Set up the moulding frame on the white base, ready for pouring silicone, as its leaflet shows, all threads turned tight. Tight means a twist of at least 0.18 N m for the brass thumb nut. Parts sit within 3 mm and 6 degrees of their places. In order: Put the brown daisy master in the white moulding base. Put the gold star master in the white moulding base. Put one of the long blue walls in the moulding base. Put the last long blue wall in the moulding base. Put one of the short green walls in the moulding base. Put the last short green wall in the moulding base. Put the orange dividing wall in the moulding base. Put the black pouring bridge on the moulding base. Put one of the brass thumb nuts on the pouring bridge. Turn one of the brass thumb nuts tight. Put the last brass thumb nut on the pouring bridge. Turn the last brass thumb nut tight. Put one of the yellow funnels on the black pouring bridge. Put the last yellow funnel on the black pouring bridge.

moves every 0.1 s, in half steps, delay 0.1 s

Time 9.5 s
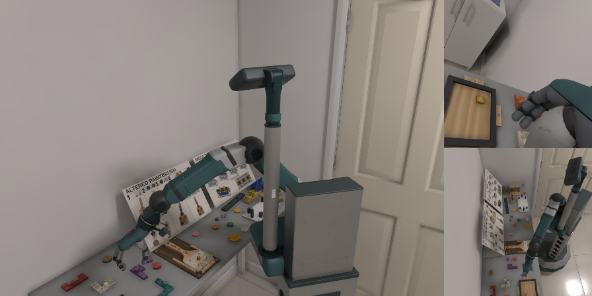C519 R419677464500600500405500468052t515513624i521580625m504580625e523591503

hold
hold
B499500498
B496500490
B491500479
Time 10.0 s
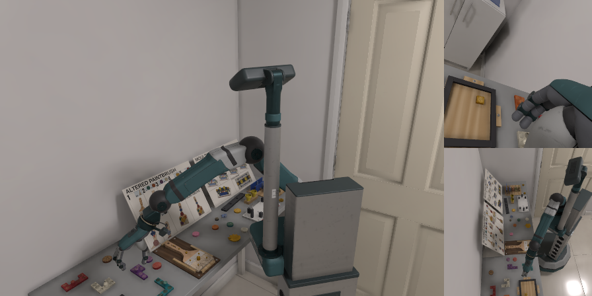C519 R419677465500600500405500468052t515513624i521580625m504580625e523591503

B487500468
R500500500 B482501458
B478501448
R501500501 B475501441
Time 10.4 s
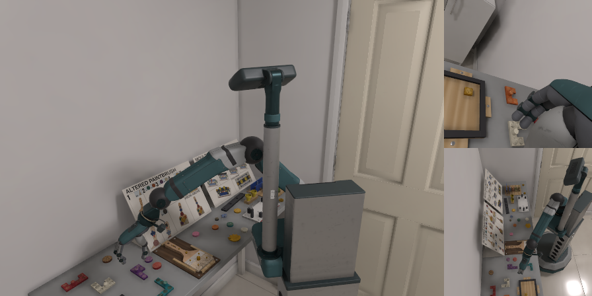C519 R416677476500600500402500479052t515513624i521580625m504580625e524591502

B472502434
R500498503 B470502428
B468502425
B467502423
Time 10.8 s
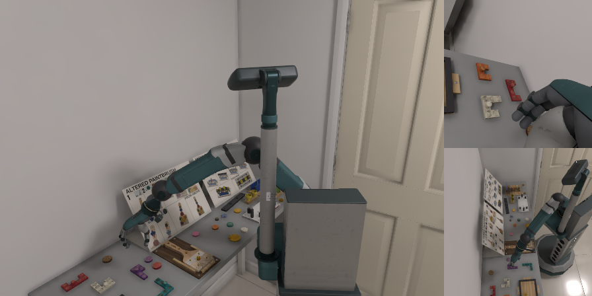C519 R414676497500600500400500499052t515513624i521580625m504580625e525591501

B466503420
B467503421
B467503424
B469502429
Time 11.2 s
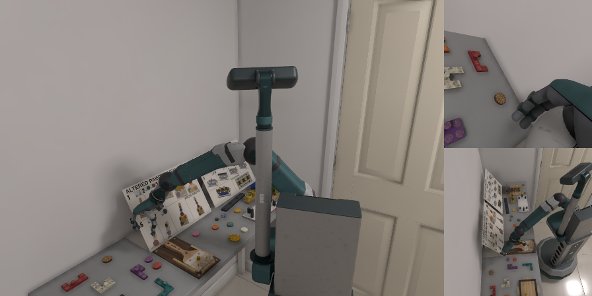C519 R417676519500600500402500520052t515513624i521580625m504580625e526591500

B471502433
B474502439
R501500501 B477502446
B481501455
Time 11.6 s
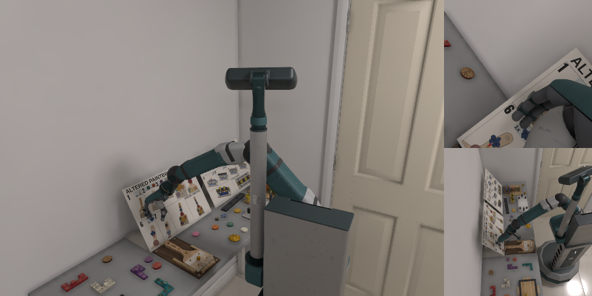C519 R425677541500600500409500542052t515513624i521580625m504580625e527591497

R499500499 B485501465
B489501475
B494501485
R500498497500500500500 B496501495
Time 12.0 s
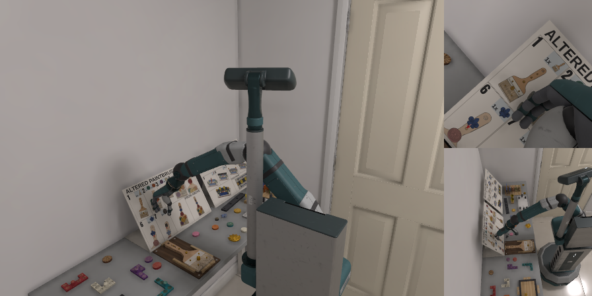C519 R429677549500600500414500550052t515513624i521580625m504580625e527591497

B489501499
B476501500
B463500502
B452500504
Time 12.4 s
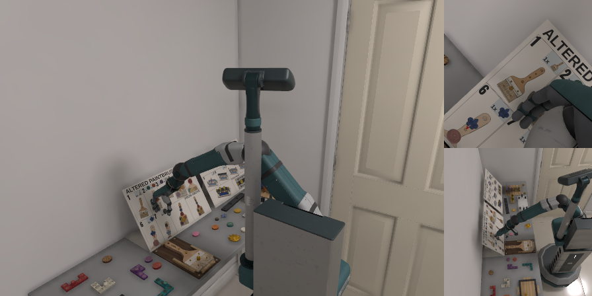C519 R426676545500600500414500551052t515513624i521580625m504580625e521591489

B444500502
B440500501
B440500502
B444500502
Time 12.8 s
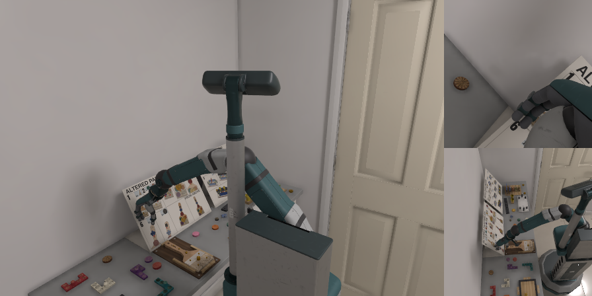C519 R410676526500600500414500551052t515513624i521580625m504580625e506591470

B451500502
R501500501 B462500501
B474500501
B488500501
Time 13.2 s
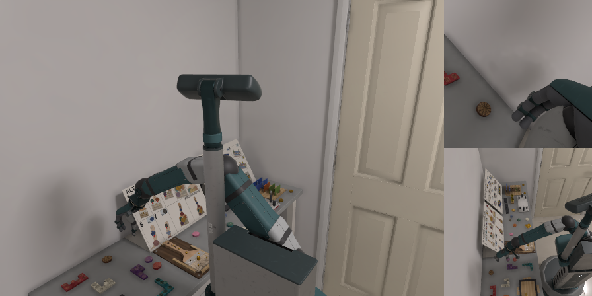C519 R398677511500600500414500551052t515513624i521580625m504580625e495591457

hold
hold
hold
hold
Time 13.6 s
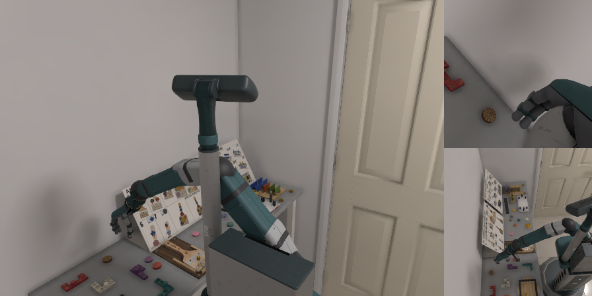C519 R397677509500600500414500551052t515513624i521580625m504580625e494591456

hold
hold
hold
hold
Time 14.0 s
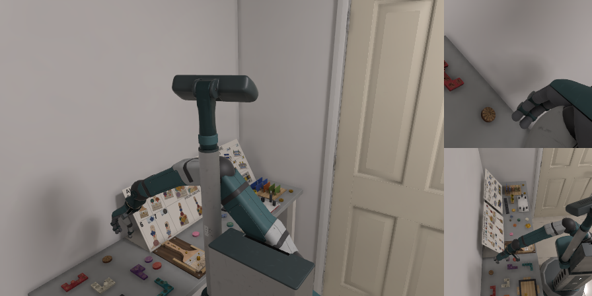C519 R397677510500600500414500551052t515513624i521580625m504580625e494591456

R486512505
R470528511
R450548519500498500500
R434560525
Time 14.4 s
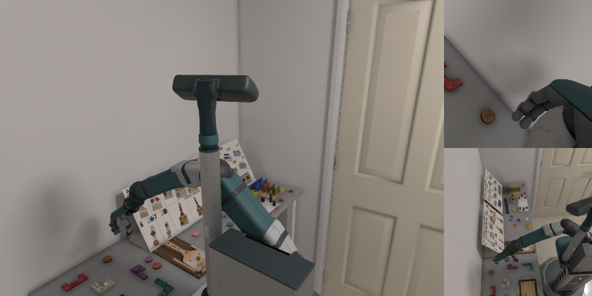C519 R392681511500600500414500551052t515513624i521580625m504580625e488597459

R425570531
R421572532501498501500
R431564528501498501500
R447554522
